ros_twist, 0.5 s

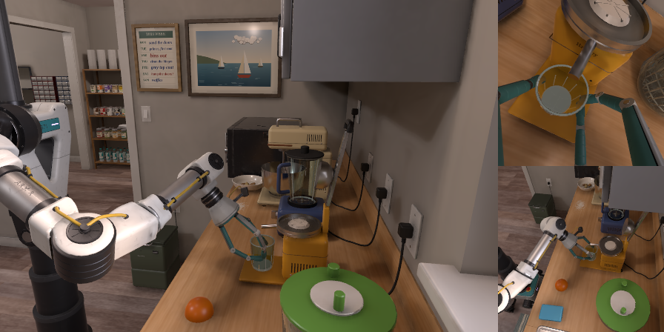R 653 -10 73, 65 -5 -76, -7 -100 0, 42, tips 0 -72 198, 3 2 197, -6 2 199. Camera 689 -831 571, -9 96 -27, 100 9 0

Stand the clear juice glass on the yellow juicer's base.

twist: {linear: {x: 0.000, y: 0.000, z: -0.002}, angular: {x: 0.00, y: 0.00, z: 0.00}}
gripper: {position: 0.043}
thumb: {thumb_x: 0.000, thumb_y: -0.010, thumb_z: 0.000}
index: {index_x: 0.015, index_y: 0.009, index_z: 0.008}
middle: {middle_x: -0.007, middle_y: 0.009, middle_z: 0.006}
